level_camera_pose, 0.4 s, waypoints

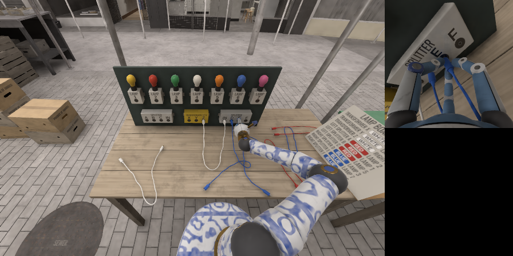R 310 676 696, 15 33 93, 29 89 -36, 16, tips 0 -18 147, 13 8 147, -13 7 147. Base. Head 0 46. Camera 775, 0 72 70, 100 0 0
R577669424515533593529589464016t500500500i500500500m500500500 B500500500 E500500

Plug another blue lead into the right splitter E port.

R577669424515535592529588462000t500524488i476486483m527485482
